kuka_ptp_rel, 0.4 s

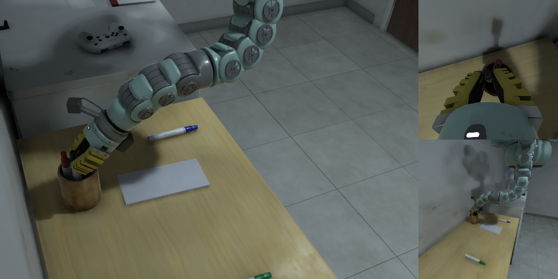R joints 82 -1 -7 24 -31 -17 20, 280 -378 889, -14 -66 -74, -99 15 5, 12. Torso joints 765. Camera 998 -461 1553, -67 35 -66, 42 90 5

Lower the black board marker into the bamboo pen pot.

PTP_REL {A1 1.18, A2 0.49, A3 0.08, A4 -1.77, A5 -1.93, A6 1.61, A7 2.95}
GRIP(36.0)
